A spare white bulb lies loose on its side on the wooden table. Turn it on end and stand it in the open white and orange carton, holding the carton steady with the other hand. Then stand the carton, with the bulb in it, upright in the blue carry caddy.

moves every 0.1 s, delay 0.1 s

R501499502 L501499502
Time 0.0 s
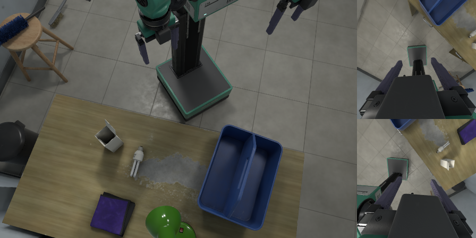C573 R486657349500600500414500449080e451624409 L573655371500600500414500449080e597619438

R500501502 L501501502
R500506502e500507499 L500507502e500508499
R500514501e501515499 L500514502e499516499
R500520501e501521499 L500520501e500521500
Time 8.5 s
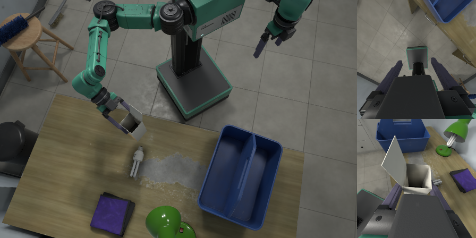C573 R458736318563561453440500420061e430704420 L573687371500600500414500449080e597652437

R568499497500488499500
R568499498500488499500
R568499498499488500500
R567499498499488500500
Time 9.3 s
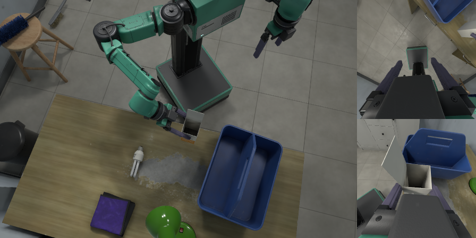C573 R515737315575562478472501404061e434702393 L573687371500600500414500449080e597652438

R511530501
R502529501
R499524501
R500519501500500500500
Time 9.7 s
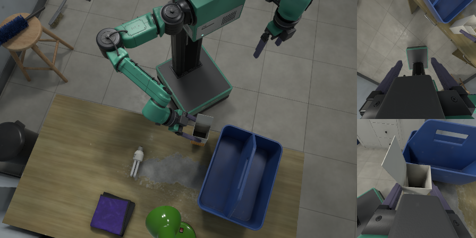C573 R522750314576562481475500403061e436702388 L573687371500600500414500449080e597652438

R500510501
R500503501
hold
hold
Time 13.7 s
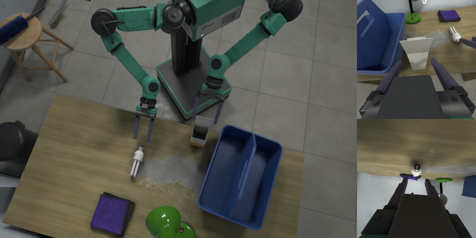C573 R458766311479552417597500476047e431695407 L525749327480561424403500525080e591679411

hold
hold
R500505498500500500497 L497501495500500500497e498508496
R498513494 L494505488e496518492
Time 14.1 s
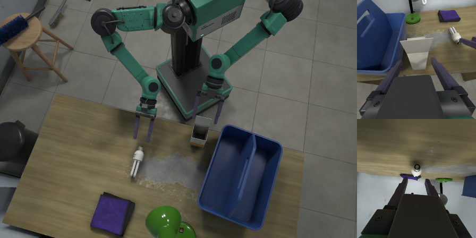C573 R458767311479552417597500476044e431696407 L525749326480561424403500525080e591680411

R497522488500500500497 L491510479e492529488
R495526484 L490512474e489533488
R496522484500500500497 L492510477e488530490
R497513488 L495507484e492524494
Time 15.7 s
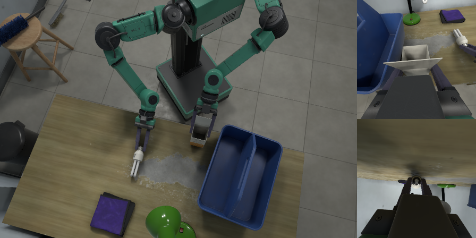C573 R456778302479552417597500476025e433701396 L520755314480561424403500525062e587695406

hold
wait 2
R501491502
R502481502501501500500 L501499502
R504468502503505499500
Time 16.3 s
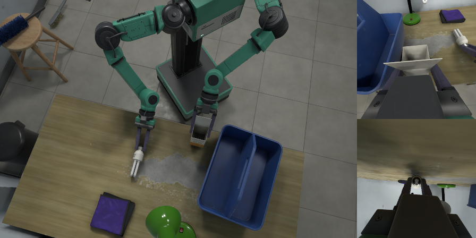C573 R456776302479552417597500475025e432700398 L520755314480561424403500525061e587695406

R509459503507509498500
R518457505513515495500
R526461508519521492500
R532465512522524489500
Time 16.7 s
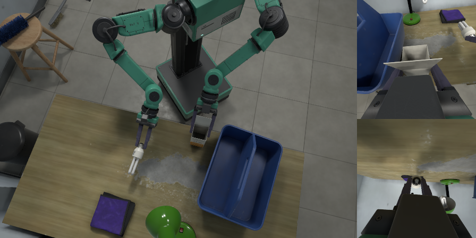C573 R459762303471561426593499463025e432698399 L520755314480561424403500525061e587695406

R536465513523526486500
R538463513522527483500
R540461513520528481500
R542460513518528479500
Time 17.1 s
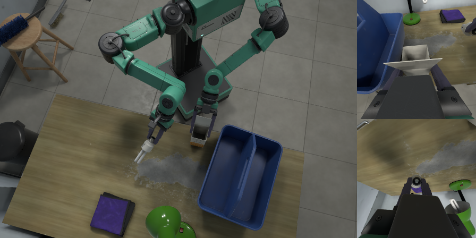C573 R474748308466587463573499432025e440702382 L520755314480561424403500525061e587695406

R543460512516528478500
R543460510513527476500e527486478
R543459509510527475497e519481486
R542458508507528474500e512484492
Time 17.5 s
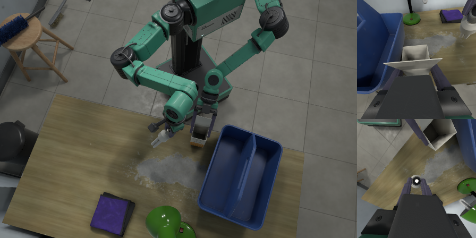C573 R491731312489599495541500409025e453700368 L520755314480561424403500525061e587695406

R543459507506527474500e507489497
R540462505503525475500
R535466503501522477500
R530474502499519480500
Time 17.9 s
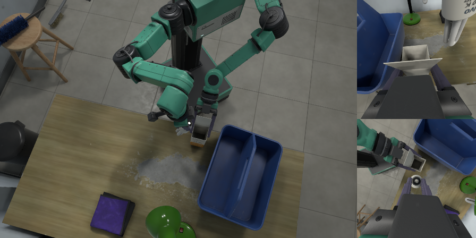C573 R509715314526597500503500400024e456695366 L520755314480561424403500525061e587695406

R527482501498517482500
R520495501498513487500
R511507501498507493500
R504509501499503497500
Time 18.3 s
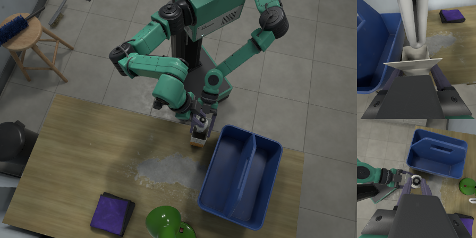C573 R520707314548587490478500402024e452696369 L520755314480561424403500525061e587695406

R501504501
hold
hold
R500507502500500501500
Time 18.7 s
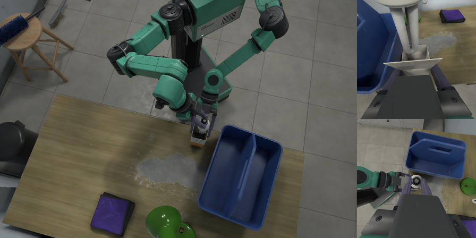C573 R521710314550586488475500403024e450697371 L520755314480561424403500525061e587695406

R500517503500501502500
R500529503500501502500
R501536502500501502500
R500539502 L500499501
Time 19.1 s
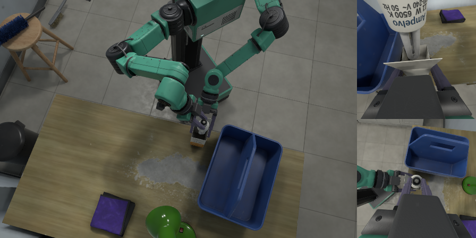C573 R521717315548587487474500403024e448698372 L520755314480561424403500525061e587695406

R500539502500500501500
R500539501
R500538502
R500536502
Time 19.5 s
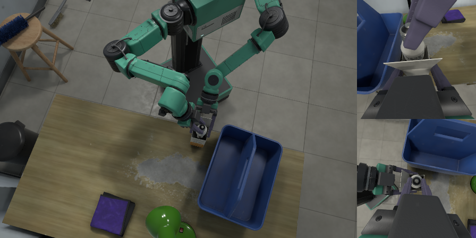C573 R521734315547587487474500403024e445701376 L520755314480561424403500525061e587695406

R500534502
R500526501
R500517501
R500508501
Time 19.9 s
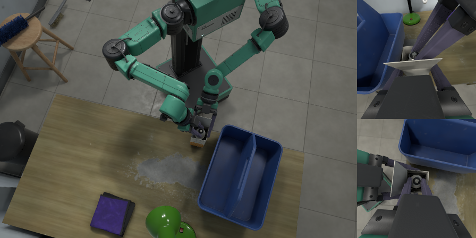C573 R521749315547587487474500403024e443703378 L520755314480561424403500525061e587695406

hold
hold
hold
R501499501500500500506
hold
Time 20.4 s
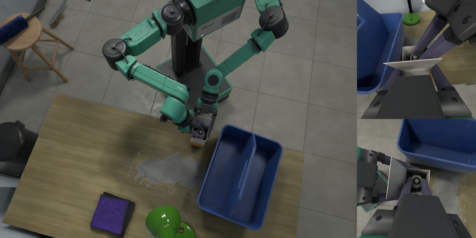C573 R521751315547587487474500403024e443703378 L520755314480561424403500525061e587695406

R500499502
hold
R500495502
R499489501
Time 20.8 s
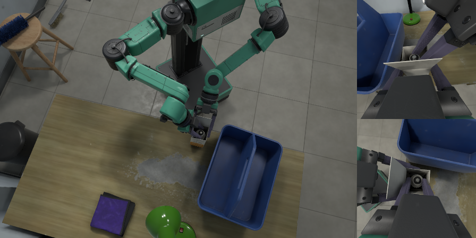C573 R521751315547587487474500403030e443703378 L520755314480561424403500525061e587695406

R497478502
R494468502
R486464502
R473469500
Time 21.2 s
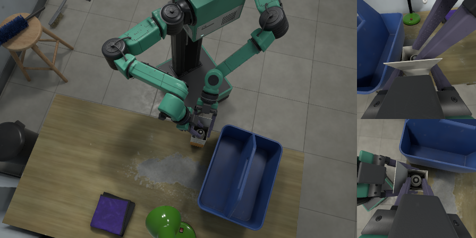C573 R520743315547587487474500403030e443702378 L520755314480561424403500525061e587695406

R459479498500500499500
R449491497500499498500
R447498496
R452500496500499499500e491502514
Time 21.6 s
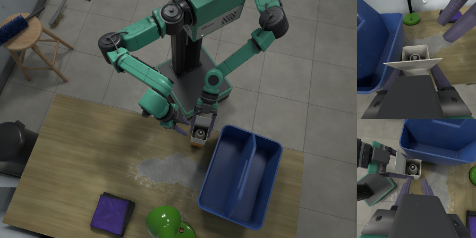C573 R504734314548587487474500403030e438701384 L520755314480561424403500525061e587695406

R463500497499499499540e494505509
R475500499499500500540e497503505
R485500500500500501540
R494499501500500500520
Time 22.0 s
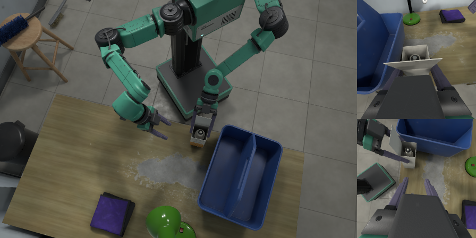C573 R487734312550586487475500403060e436702389 L520755314480561424403500525061e587695406

R499499501500500500500
hold
hold
hold
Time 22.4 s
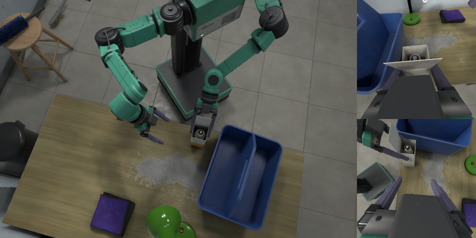C573 R485734312550586487475500403080e435702390 L520755314480561424403500525061e587695406

hold
L500491501e501501500
L500482501e503498501
L501468501e503489502
L501456502e502479504
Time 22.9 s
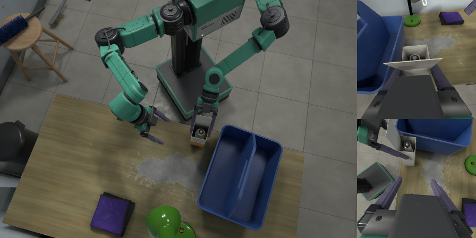C573 R485734312550586487475500403080e436702389 L520748314480562424403500525061e588693406

L504444501e502470507
L510439498
L524444493500502500500
L538455488500504500500
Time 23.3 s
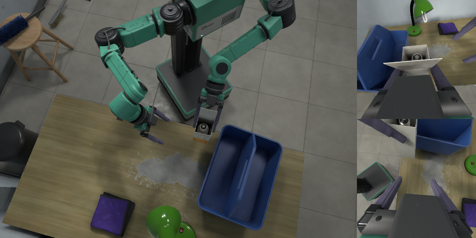C573 R485734312550586487475500403080e436702389 L523727313480562424403500526061e590684409

L550472483500506500500
L554487482499506500500e523503507
L548497484499505500500e518506505
L538500488499504500500
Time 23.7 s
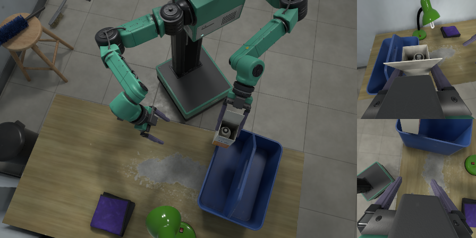C573 R486734312550586487475500403080e436702389 L544717305474561426406500533061e599681413

L525504493
L514508497500501500500
L506506499
L502502501
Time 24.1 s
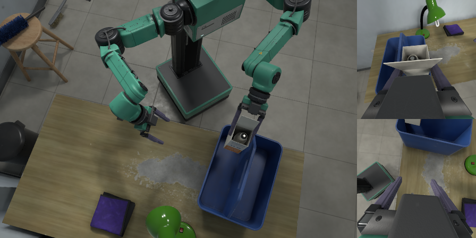C573 R485734312550586487475500403080e435702390 L553720302471561427407499537061e604685413

L500499502
hold
L500499502
L500506502
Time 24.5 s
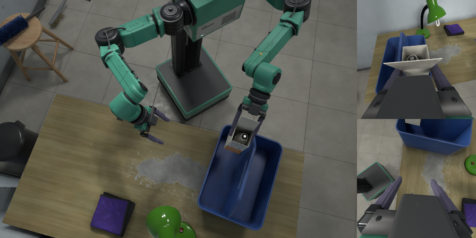C573 R485734312550586487475500403080e435702390 L553720302471561427407500536061e604685413

L500514502
L500526502
L501536502
L501542502e502519496
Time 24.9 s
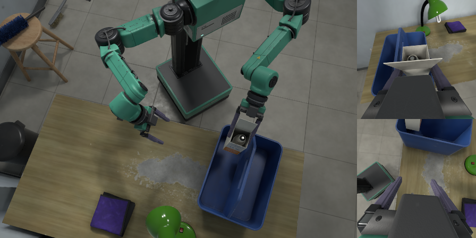C573 R485734312550586487475500403080e435702390 L553729302471561427407500536061e605687413

L501543502e500518496
L499541502
L499537502
L500527502
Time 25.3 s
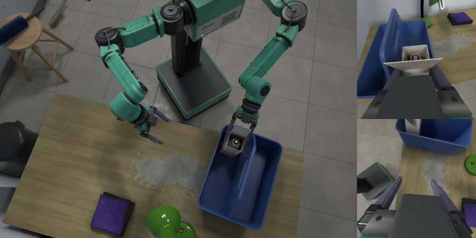C573 R486734312550586487475500403080e435702390 L553747302471561427407499537061e605695411

L501517502
L501508502
hold
hold
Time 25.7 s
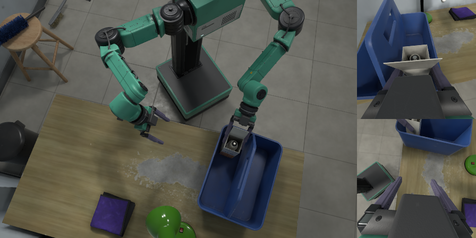C573 R486734312550586487475500403080e435702390 L553754302471561427407500537061e605702411

hold
L501499501500500500509
hold
L500499502
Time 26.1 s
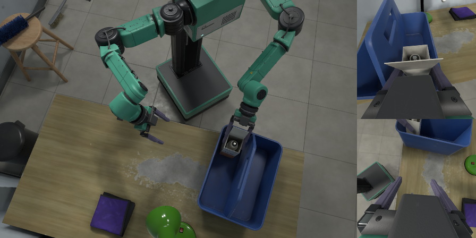C573 R485734312550586487475500403080e435702390 L553754302471561427407500537070e605702411

hold
L501496504
L503492508
L506485515
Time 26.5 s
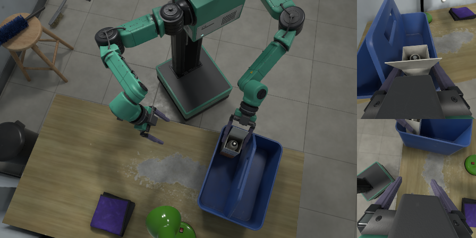C573 R485734312550586487475500403080e435702390 L553753303471561427407500536070e606701411

L508477522
L509469525
L509464524e517473517
L507462521
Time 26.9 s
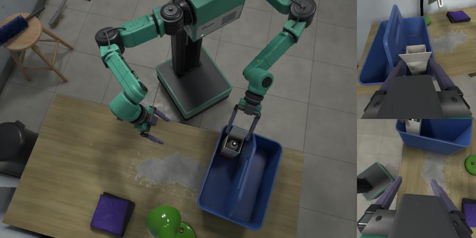C573 R486734312550586487475500403080e435702390 L557743311471561426407500536070e614696416

L506462518
L505467514500501500510
L504476510
L502485507
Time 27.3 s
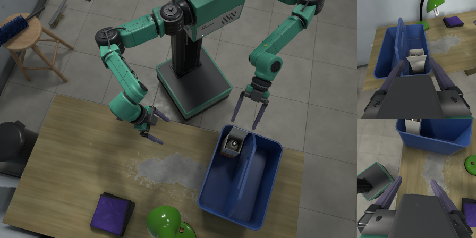C573 R485734312550586487475500403080e436702389 L559728318471561426407500537080e619686423

hold
hold
hold
hold
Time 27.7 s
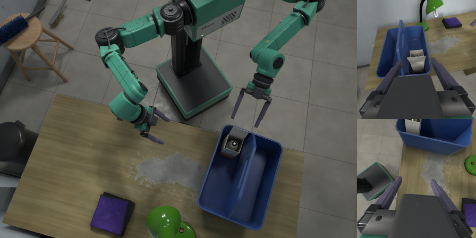C573 R485734312550586487475500403080e436702389 L560726319470561427407500537080e619684424

hold
hold
hold
hold
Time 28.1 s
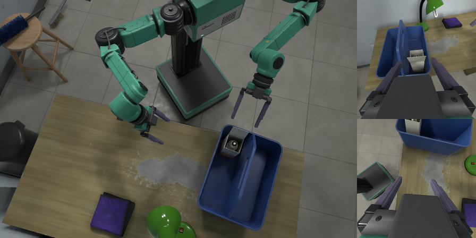C573 R486734312550586487475500403080e436702389 L560726319470561427407500537080e619684424

hold
hold
hold
hold
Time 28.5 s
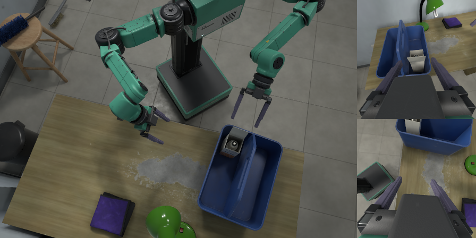C573 R486734312550586487475500403080e436702389 L560726319470561427407500537080e619684424

done
